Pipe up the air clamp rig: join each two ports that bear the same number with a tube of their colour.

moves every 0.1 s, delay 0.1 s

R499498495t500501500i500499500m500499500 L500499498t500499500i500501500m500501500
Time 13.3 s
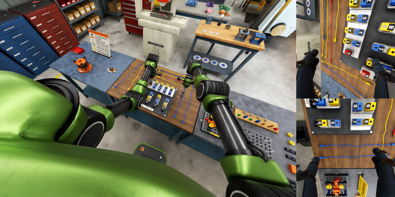C559 R578675378500600500537500593126t500425646i512574647m488574647e572589313 L515675416518588544467548418126t500575645i512426647m488426647e479629326 E522559

Rt500509500i500491500m500491500 L500496500501500500500t500491500i500509500m500509500
Rt500512500i500488500m500488500 L501493501502500499500t500488500i500512500m500512500
Rt500511500i500489500m500489500 L502485505504499498500t500489500i500511500m500511500
Rt500510499i500490499m500490499 L503476508506498497500t500489500i500511500m500511500
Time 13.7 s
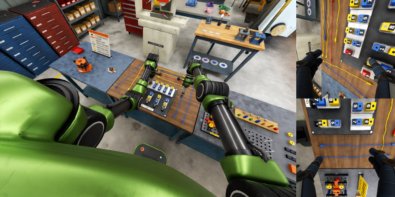C559 R578675378500600500537500593112t500435646i512563647m488563647e571590313 L515674417518587545468549419112t500565646i512436647m488436647e479629326 E522559

Rt500511500i500489500m500489500 L502470510507493495500t500489500i500511500m500511500
Rt500511500i500489500m500489500 L500467509508487493500t500489500i500511500m500511500
Rt500512500i500488500m500488500 L495471504507479490500t500489500i500511500m500511500
Rt500511500i500489500m500489500 L490477498506472488500t500489500i500511500m500511500
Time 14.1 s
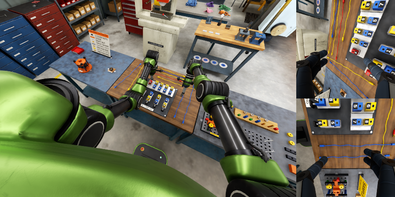C559 R578675378500600500537500593089t500446646i512552647m488552647e571590313 L516666420519583552475556421089t500554646i512447647m488447647e478629326 E522559

Rt500511500i500489500m500489500 L484484491504468487500t500489500i500511500m500511500
Rt500511500i500488500m500488500 L479488485502466486500t500489500i500511500m500511500
Rt500512500i500488500m500488500 L474490480500465486500t500489500i500512500m500512500
Rt500512500i500488500m500488500 L470491475499465487500t500488500i500512500m500512500
